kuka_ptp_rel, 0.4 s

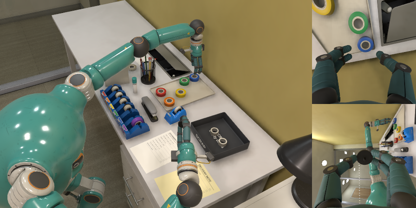R joints 88 52 -24 95 -38 51 -54, 539 10 289, -10 99 12, -3 11 -99, 31, tips 0 -24 146, 12 24 147, -12 24 147. L joints 121 82 -89 29 -76 92 81, 585 629 84, 6 1 -100, -29 96 -1, 59, tips 0 38 145, 12 -37 147, -12 -37 147. Torso joints 275. Base. Camera 522 -652 985, -8 73 -68, 99 11 0

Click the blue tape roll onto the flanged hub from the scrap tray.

R: PTP_REL {A1 0.01, A2 -0.03, A3 -0.01, A4 -0.08, A5 0.00, A6 0.04, A7 -0.03}
R: GRIP(16.9)
L: PTP_REL {A1 -1.79, A2 -0.99, A3 0.27, A4 -1.82, A5 0.77, A6 -1.06, A7 -1.16}
L: GRIP(59.0)
